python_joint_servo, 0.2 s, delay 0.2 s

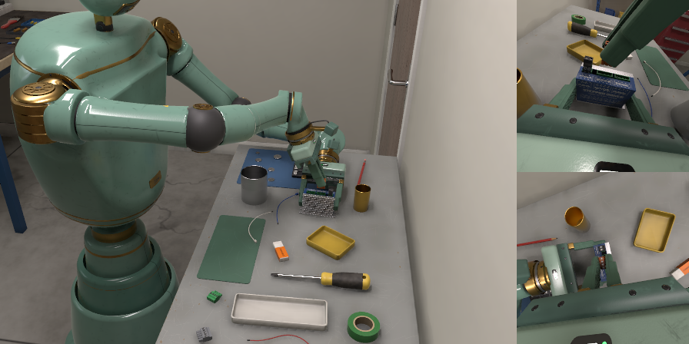R joints 94 -9 -101 65 91 -85 -79, 560 108 99, 42 3 -91, 7 -100 0, 12. L joints 42 21 -25 62 -109 90 -112, 557 113 26, 8 -92 -38, -100 -8 0, 80. Torso joints 327. Base. Camera 761 -1002 801, -27 81 -52, 95 31 0
right.servo_j([1.638, -0.165, -1.767, 1.131, 1.590, -1.485, -1.374])
right.gripper.move(0.012)
left.servo_j([0.730, 0.364, -0.437, 1.074, -1.898, 1.569, -1.960])
left.gripper.move(0.080)
torso.move(0.327)
base.move(0.000, 0.000, 0.000)

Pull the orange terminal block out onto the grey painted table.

right.servo_j([1.655, -0.084, -1.778, 1.270, 1.583, -1.500, -1.310])
right.gripper.move(0.000)
left.servo_j([0.725, 0.363, -0.444, 1.068, -1.910, 1.559, -1.964])
left.gripper.move(0.069)
